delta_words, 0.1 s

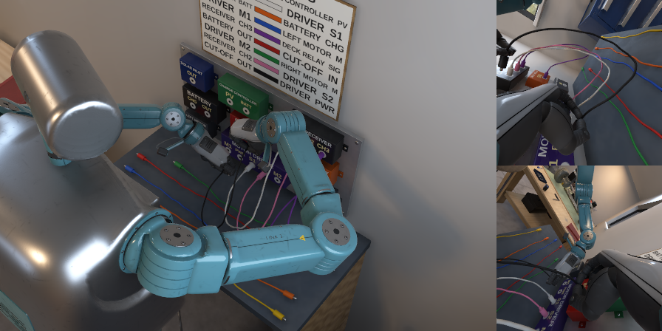R 4 1053 1003, 8 95 30, -81 -11 58, 0, tips 17 36 106, 20 53 108, 7 45 66. L -56 1229 1080, 32 93 15, -79 18 59, 0, tips 18 -36 106, 19 -53 108, 7 -44 65. Base. Camera 1308, 0 74 67, 100 0 0

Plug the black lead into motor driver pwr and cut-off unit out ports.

R right 11 up 8 away 19 tipaway 4 ccw 5 tipleft 3 open 1t501504498i500496498m500500499 L right 8 down 2 away 9 tipaway 0 open 1t501496498i501504498m500500500 B500500500
